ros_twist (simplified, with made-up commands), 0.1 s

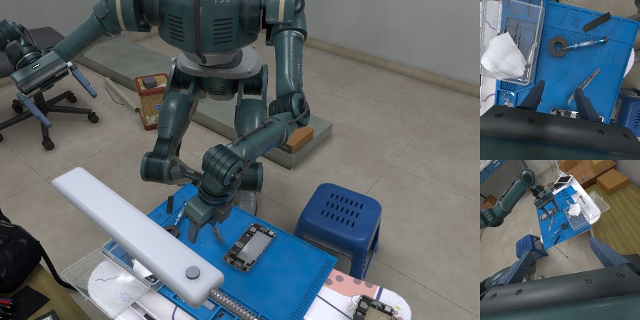R 435 -238 756, 34 72 -60, 78 -57 -24, 110. L 571 87 551, -7 -24 -97, -87 48 -6, 58. Camera 1133 235 1196, -78 -9 -61, -13 99 2

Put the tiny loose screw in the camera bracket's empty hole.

right_twist: {linear: {x: 0.000, y: 0.000, z: 0.000}, angular: {x: 0.00, y: 0.00, z: 0.00}}
right_gripper: {position: 0.110}
left_twist: {linear: {x: 0.005, y: -0.018, z: -0.065}, angular: {x: -0.09, y: 0.19, z: 0.17}}
left_gripper: {position: 0.022}
